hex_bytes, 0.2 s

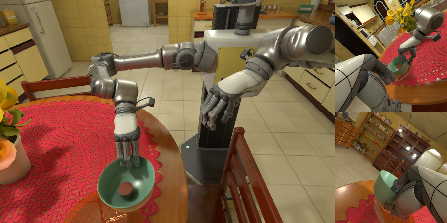R -107 442 351, 6 90 -43, 11 -44 -89, 0, tips 17 42 133, 24 59 135, 4 56 135, -11 58 131. L 124 314 387, -18 98 -10, 88 21 42, 43, tips 14 -21 134, 25 -80 136, 7 -81 135, -11 -81 132. Camera 564, -1 59 81, 100 2 0

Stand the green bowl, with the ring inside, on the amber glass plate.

6399008DF801775906FED8008008007F97F47FF8008008008008008007959DB7538008007FF94F800800800800800800800800800800800800
